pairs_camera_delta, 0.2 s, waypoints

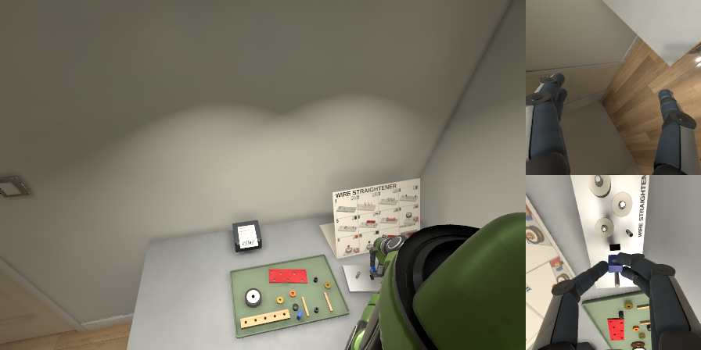R 434 363 959, 0 77 64, 3 64 -77, 12, tips 0 -15 146, 12 12 145, -12 17 147. L -427 511 536, -48 16 86, 44 90 7, 126, tips 0 75 145, 12 -74 147, -12 -74 147. Base. Camera 1771, 0 -77 -63

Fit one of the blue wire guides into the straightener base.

R: position x=+9 y=+19 z=+12 rotation rx=-0.1 ry=+1.3 rz=+0.5 grip=-12 thumb thumb_x=+0 thumb_y=+2 thumb_z=+0 index index_x=+0 index_y=+1 index_z=+0 middle middle_x=+0 middle_y=-4 middle_z=-1 | L: position x=+0 y=+0 z=+0 rotation rx=+0.0 ry=+0.0 rz=-0.1 | base forward=+0 left=+0 turn_left=+0.0
